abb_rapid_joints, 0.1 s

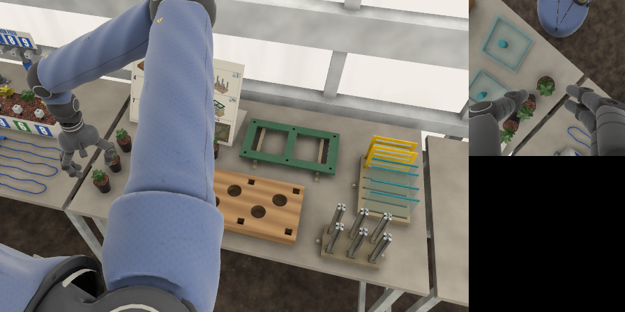R joints 97 -13 -121 91 -58 6 66, 598 288 140, -1 0 -100, -61 79 0, 68, tips 0 -46 176, 15 44 178, -15 44 178. Torso joints 914. Base. Camera 31 -343 1111, 59 17 -79, 27 -96 -1
MoveAbsJ [96.7,-12.9,-120.8,90.8,-57.6,6.3,66.1], vmax, fine, tool0;
g_MoveTo 68.2;
Set_thumb [0.0,-46.2,176.4];
Set_index [15.2,44.5,177.6];
Set_middle [-15.2,44.5,177.6];
Set_torso [913.8];
Set_base [0.0,0.0,0.0];

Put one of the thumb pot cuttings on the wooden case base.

MoveAbsJ [94.9,-12.8,-120.3,89.9,-59.0,4.8,65.0], vmax, fine, tool0;
g_MoveTo 68.5;
Set_thumb [0.0,-46.2,176.8];
Set_index [15.2,44.8,177.7];
Set_middle [-15.2,44.8,177.7];
Set_torso [919.0];
